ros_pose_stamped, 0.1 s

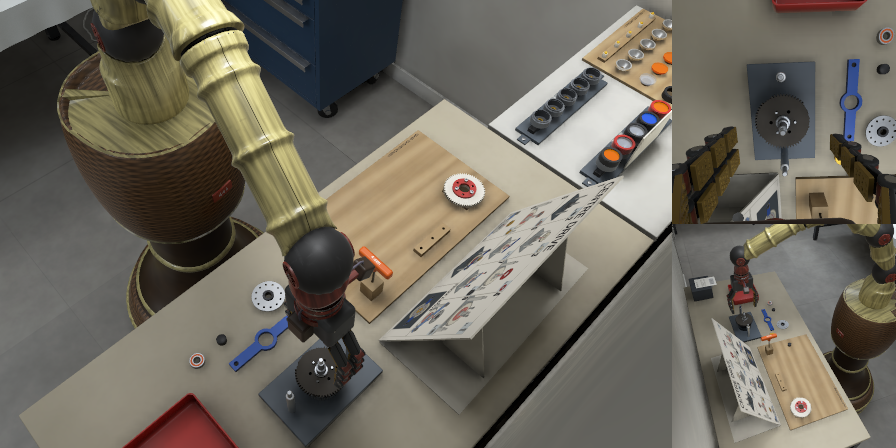R 677 -230 159, 0 0 -100, -99 14 0, 101. Base. Camera 908 -507 1039, -34 45 -83, 79 61 1
pose: {position: {x: 0.6774, y: -0.2295, z: 0.1588}, orientation: {x: -0.657, y: 0.754, z: 0.002, w: 0.000}}
gripper: {position: 0.1008}
base: {forward: 0.0000, left: 0.0000, turn_left: 0.000}

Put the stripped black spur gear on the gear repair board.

pose: {position: {x: 0.6785, y: -0.2329, z: 0.1454}, orientation: {x: -0.657, y: 0.754, z: -0.001, w: -0.002}}
base: {forward: 0.0000, left: -0.0001, turn_left: 0.000}
